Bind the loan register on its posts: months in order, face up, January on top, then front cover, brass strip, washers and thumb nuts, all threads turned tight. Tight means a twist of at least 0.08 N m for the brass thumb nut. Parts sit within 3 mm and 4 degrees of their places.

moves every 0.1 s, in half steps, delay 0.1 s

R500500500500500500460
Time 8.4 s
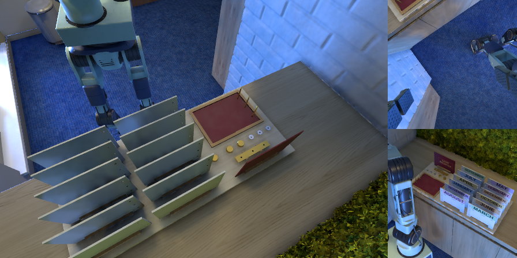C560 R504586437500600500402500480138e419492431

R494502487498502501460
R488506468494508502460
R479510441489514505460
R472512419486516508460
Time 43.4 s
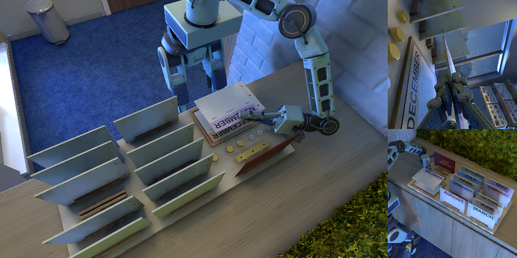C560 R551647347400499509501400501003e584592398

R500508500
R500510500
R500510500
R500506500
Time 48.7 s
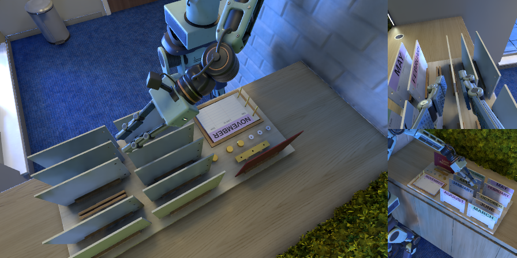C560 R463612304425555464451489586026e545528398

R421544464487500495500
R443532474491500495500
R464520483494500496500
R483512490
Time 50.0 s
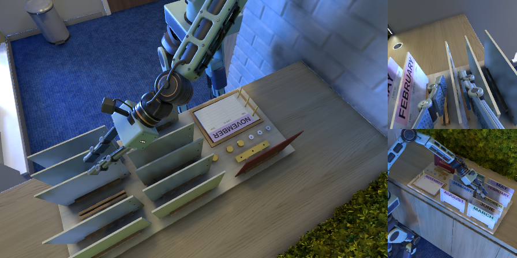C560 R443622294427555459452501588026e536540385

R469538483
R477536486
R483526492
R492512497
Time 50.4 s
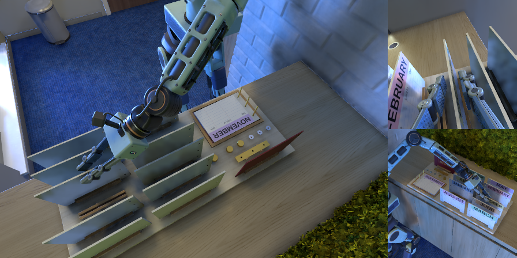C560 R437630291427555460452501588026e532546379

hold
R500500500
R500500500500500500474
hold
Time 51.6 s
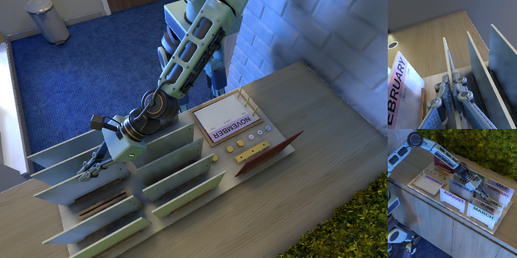C560 R436630290427554459452501588003e532547379

R500436500501498502500
R502416499506498504500
R502398499509500507500e463440540
R501390502511502506500e463446540
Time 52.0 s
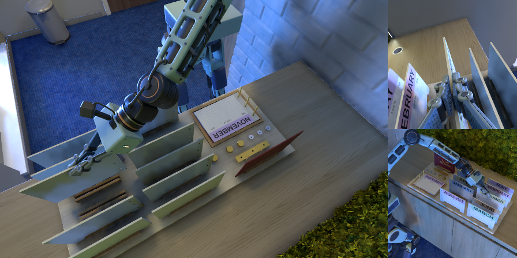C560 R436619290427554459451499587003e528537384

R504388505514500507500e476456536
R527402517520500511500e500462535
R551426533524500516500
R575466544527500517500
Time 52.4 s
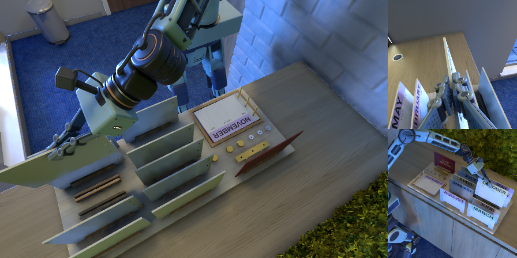C560 R438593293423554467452485587003e523527393

R589502551527500517500
R595520555527500517500
R594524558528502514500
R592526558528502514500
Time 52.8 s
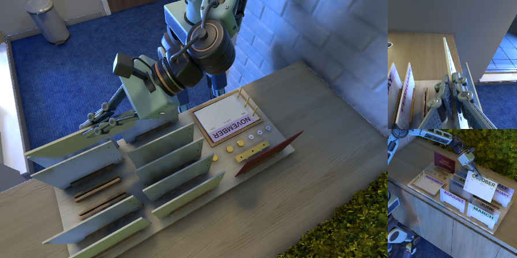C560 R456590303417550476455463581003e534523399

R594526558528502514500
R596526557529502516500
R593526556527502517500
R592526556526500515500
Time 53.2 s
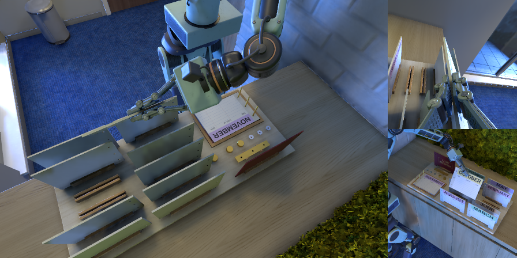C560 R477595316412545486460443572003e545524403

R594526558528500514500
R592526558526502515500e543522503
R591526555526502515500
R593526556529502516500
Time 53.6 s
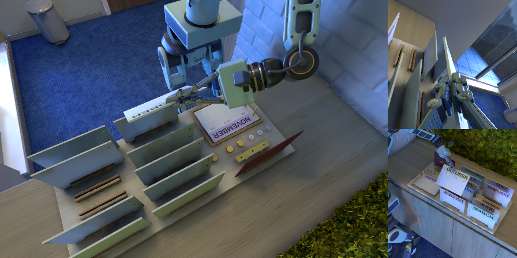C560 R497601329407537494467426559003e555527405

R594526558527502517500
R592526556526500515500
R593526556526500515500
R593528556526502515500
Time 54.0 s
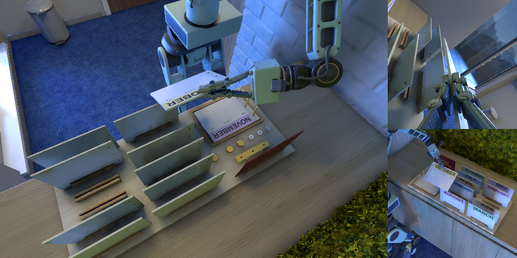C560 R517606341404526501476413542003e565534407

R593534554527500517500
R584550544527500517500
R574570531526500515500
R558590514523500514500
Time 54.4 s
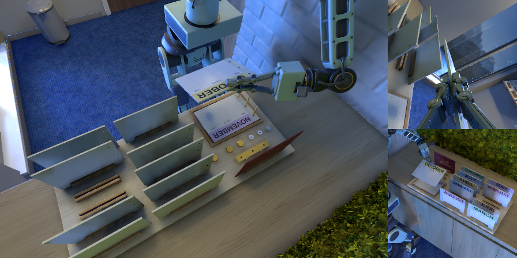C560 R537613352401515505487404524003e576545408

R545600503520500511500
R536600498517500510500
R532596497517500508500
R523572497511498506500
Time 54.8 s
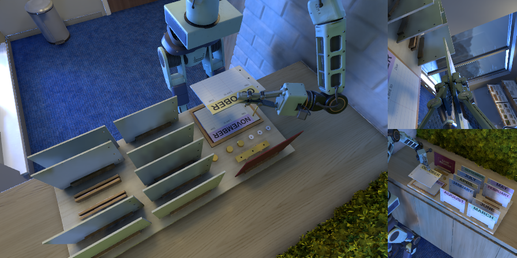C560 R547631354400506507495401510003e584569402

R510544498506498504500
R504526498503500503500e507536506
R502514499503500501500e509524507
R502508499
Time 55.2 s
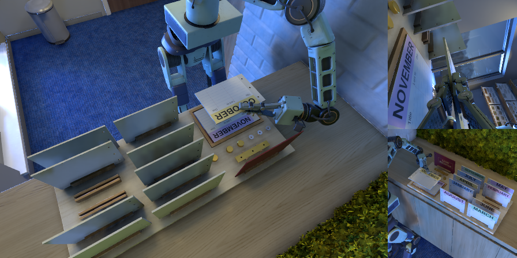C560 R551644354400501507500400502003e586583401

R502502499
hold
hold
R500500500501500502500
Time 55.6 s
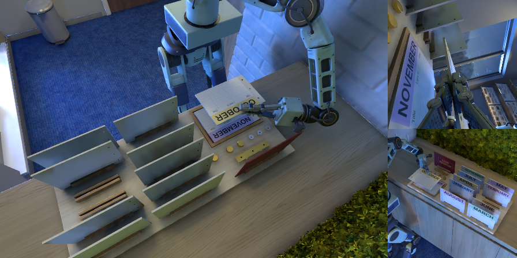C560 R552645354400501507499400502003e586585402

hold
hold
R496502486
R495504474
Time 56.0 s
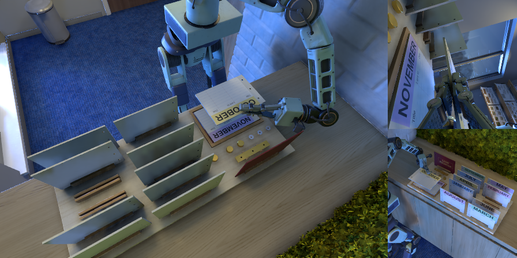C560 R552645353400500507500400502003e586585401

R496506469
R495506474
R496506485501500502500
R499504492
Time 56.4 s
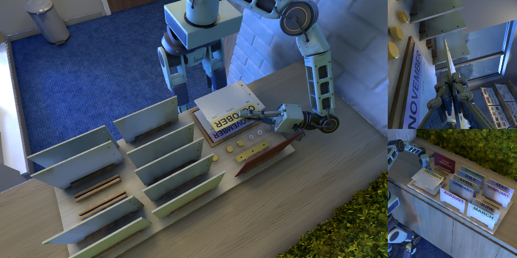C560 R551647347400500508500400501003e584590398

R500506496
R499510498
R500510500
R500508500
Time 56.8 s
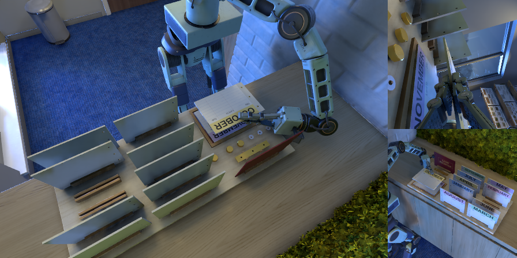C560 R551649347400499508501400501003e583593398

R500506500
hold
hold
hold
R500506500500500496500
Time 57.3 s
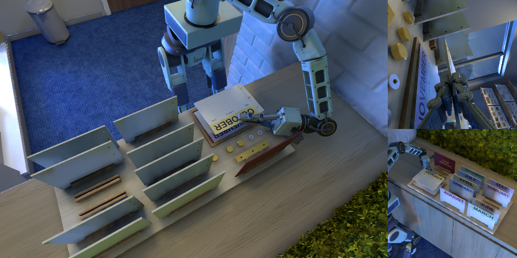C560 R551650347400499508501400501003e583594397

R500510500501500491500
R501510502501500491500
R500512500499500492500
R500512500499500492500
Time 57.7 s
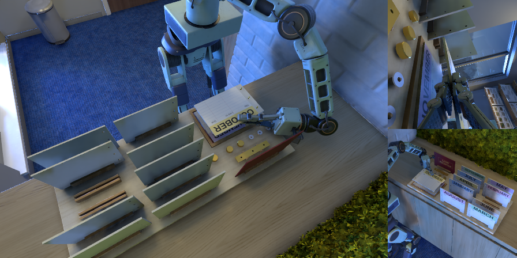C560 R551651347400504507496400501003e583592397

R500510500499500492500
R500510500499500494500
R500510500499500494510
R500506500500500496504
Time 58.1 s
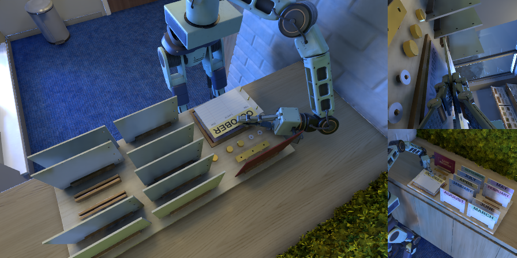C560 R551654347401510507490401502003e583590397

R500498500
hold
R502498499500498500500
R510504498496496495500
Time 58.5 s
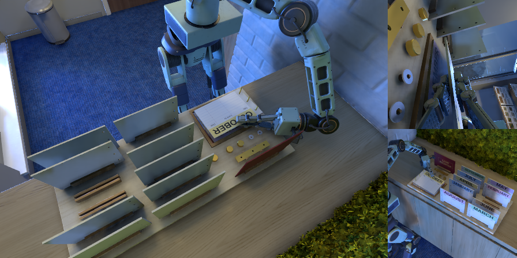C560 R551654347401512507488401502010e583589397

R519508494494494492500
R524510494493492490500
R524510494492492491500
R529508492492492491500
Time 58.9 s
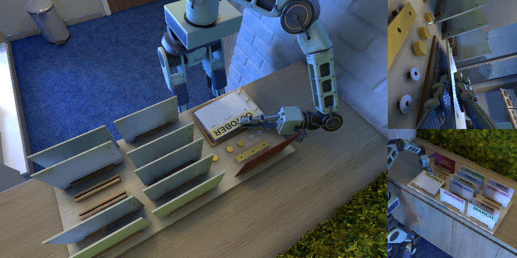C560 R554656346401516504484401505010e584587399

R532504488494490492500
R525484492492490492500
R513458499486494493500
R497428508477500488500
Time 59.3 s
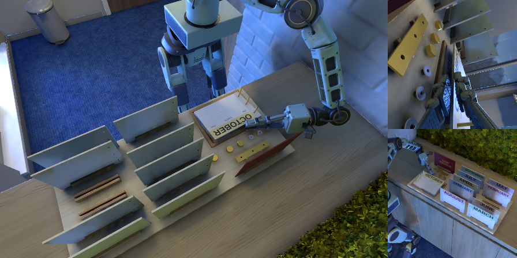C560 R560655344403523495476403509010e586584402

R484406513470504485500
R477398517467506484500
R476400515467508484516
R472408501466508482500
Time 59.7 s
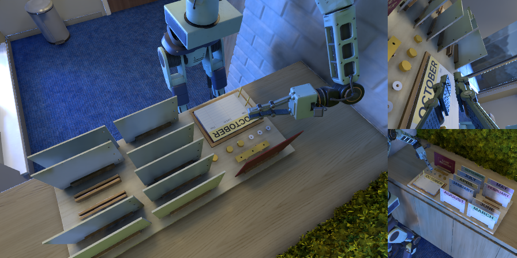C560 R558640346405531491468409526010e586559409

R467424484466506482500
R459446459467506484500
R454462437467508484500
R450478424469508483500
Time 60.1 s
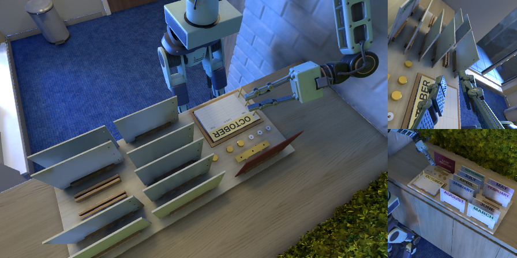C560 R550620343411542485457427552026e578541416

R449486417467506484500
R448486414465506484500
R447486412466504482500e468490472
R449488411466504482500e468492470
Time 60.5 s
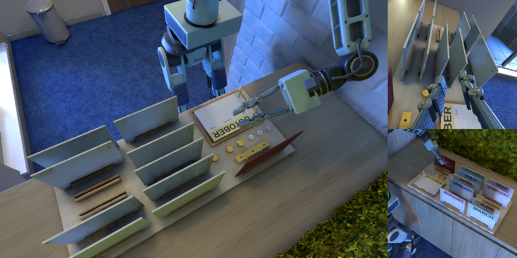C560 R541617327415548480453445569026e573538411

R448492414467504484500
R446500410464504483500
R445510408464504483500
R448522414469504483500
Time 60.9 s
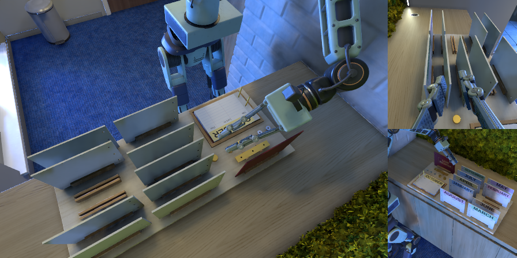C560 R528614305421553470451474583026e566538403

R453532420472502486500
R466528441478502490500
R480520463486500493500
R491512480492498497500
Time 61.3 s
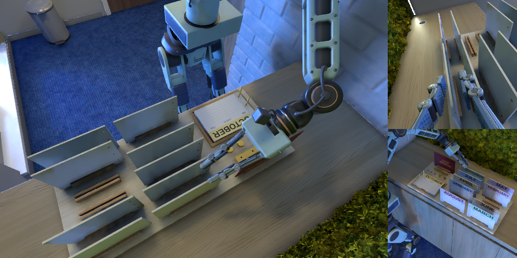C560 R517620289425554462452497588026e563545395

R495506489495498498500
R498504496
hold
hold
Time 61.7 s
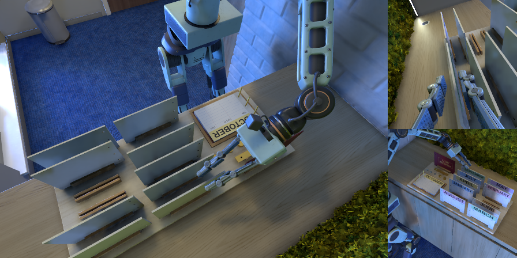C560 R516621286427554459452501588026e562546393

R491510493
R478522490
R470534487
R470540485
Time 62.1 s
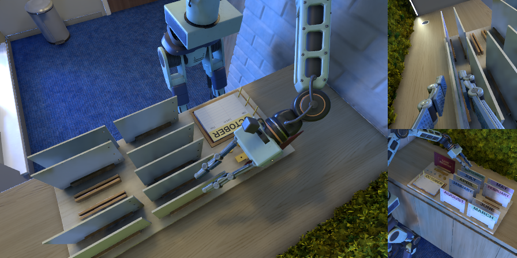C560 R514624284427554459452501588026e562548392

R477536486
R483526492
R494512496
hold
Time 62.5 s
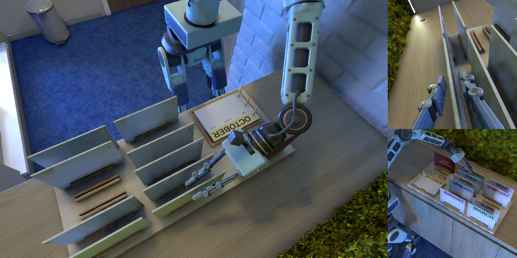C560 R509631282427554459452501588026e560553388

hold
R500500500502500499474
hold
hold
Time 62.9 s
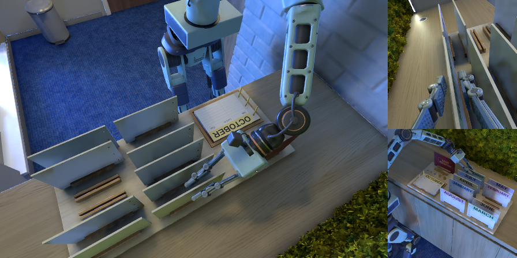C560 R509631281427555459452501587021e560553388

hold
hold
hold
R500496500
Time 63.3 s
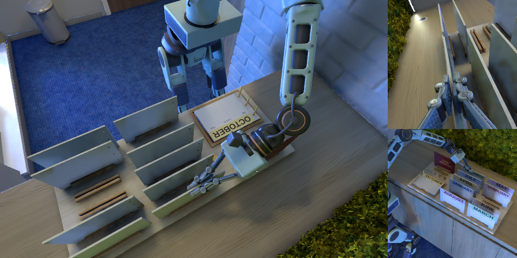C560 R509631281427555459452501587004e560553387

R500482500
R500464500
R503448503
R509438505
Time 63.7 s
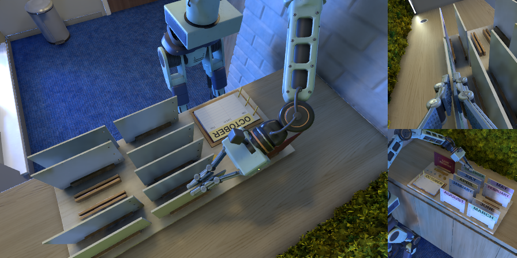C560 R509626281427555459452501587005e559551388

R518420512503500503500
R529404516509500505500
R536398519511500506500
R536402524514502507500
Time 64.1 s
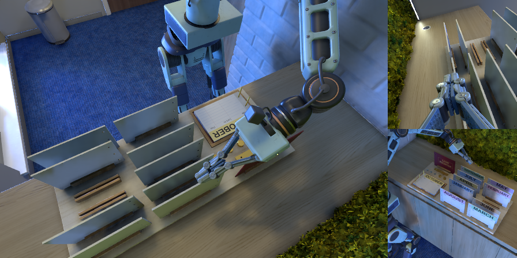C560 R513607284426555461451496587000e558542393

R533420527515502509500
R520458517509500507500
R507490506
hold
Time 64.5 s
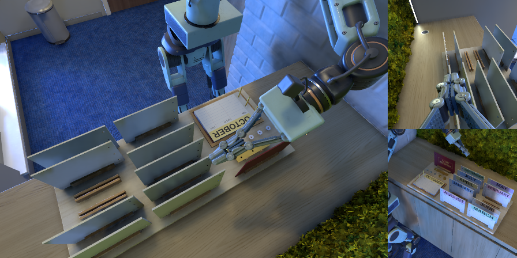C560 R519594289424554465451487586000e558537397

hold
hold
R499518498497500499526
R497540497495500498500
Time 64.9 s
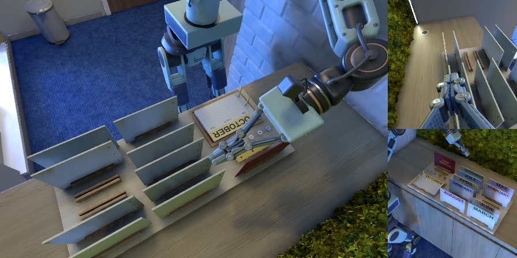C560 R519594289423554465452487587000e558537397

R495566493491500495500
R494582492489500494500
R492584492489500494500
R495578493491500493500
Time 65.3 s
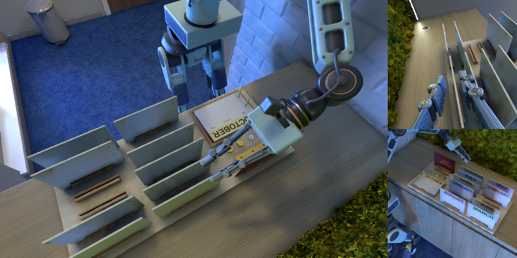C560 R517610287425554462452495587026e560541396

R496558495493500494500
R498538496495500498500
R499520498
R500510500499500498500
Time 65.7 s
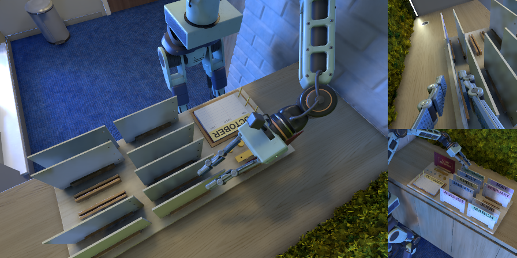C560 R517621286426554459452500588026e563546394

hold
hold
hold
R488510497499500498500
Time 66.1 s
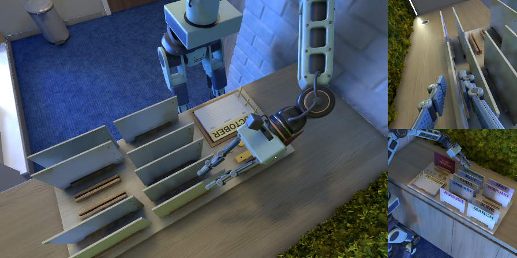C560 R517621286427555459452501588026e563546394

R475520493497500499500
R467532488497500499500
R470538487
R476536489
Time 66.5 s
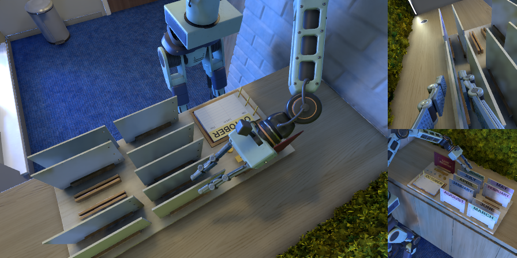C560 R511627284427555459452503588026e562548392

R483526492
R491512495
hold
R500500500
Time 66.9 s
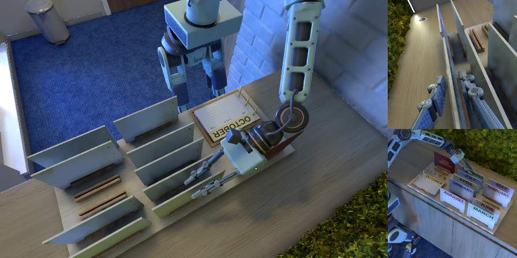C560 R508631283427555458452503588026e561552389

R500500500500500500474
hold
hold
hold
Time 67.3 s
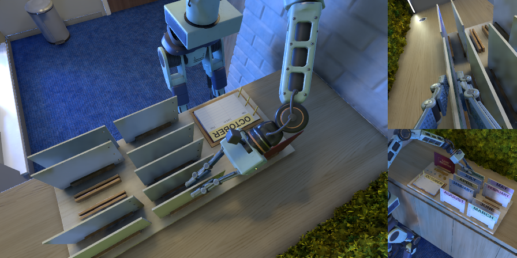C560 R508631283427555458452503588017e561552389

hold
hold
R501496502
R501482502
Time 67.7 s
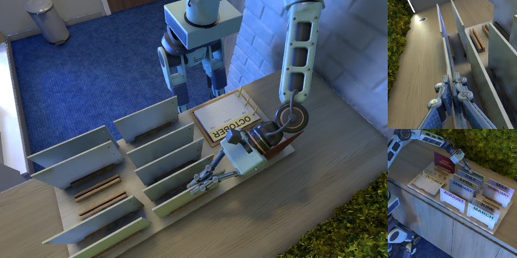C560 R508631282427555458452503588004e561552389

R500464500
R498448501
R498436501503500501500
R498416501506500504500
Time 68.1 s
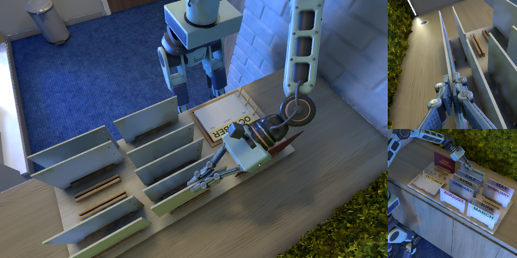C560 R508625282427555459452503588003e560549390

R500400500509500505500
R501392502511500506500
R502394506515500509500
R509404520521500513500
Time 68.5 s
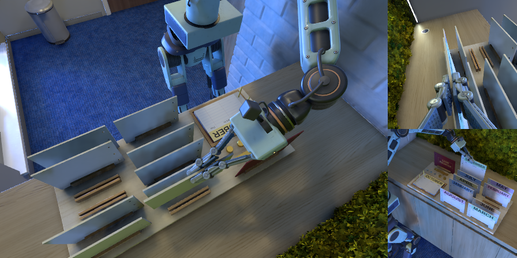C560 R508601283425555463452494587003e556540393

R517430540526500515500
R528468560529500518500
R533502573533500521500
R536522578533500521500
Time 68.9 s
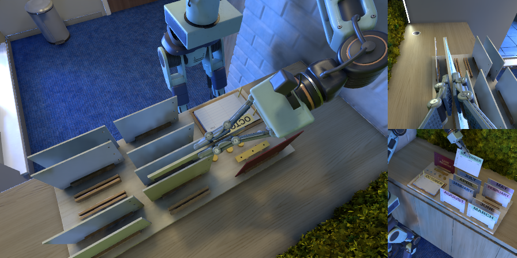C560 R513589294419553473453471583003e555536396

R536528580534502518500e527504517
R537530582535502520500e526506515
R536532580535502520500e530510515
R536532580534502518500
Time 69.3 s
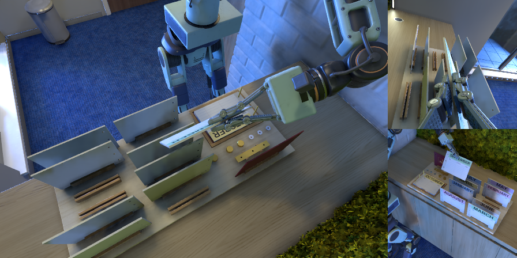C560 R520595311412545486460444573003e562536401

R536532578534502518500
R535532581534500518500
R536532580534500518500
R536530580534502518500
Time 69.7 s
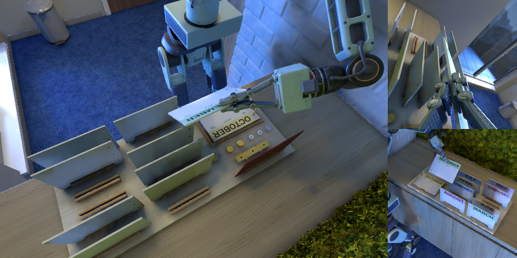C560 R527601326407536495468425558003e569538405

R536530578534502518500
R536532580535502520500
R537536576535502520500
R540556563534502518500
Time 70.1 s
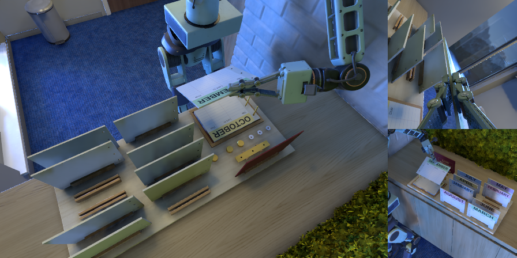C560 R536609346402521503482408534003e576543409

R542576547531500517500
R541588524525500513500
R538598508522502510500
R536600498519502509500
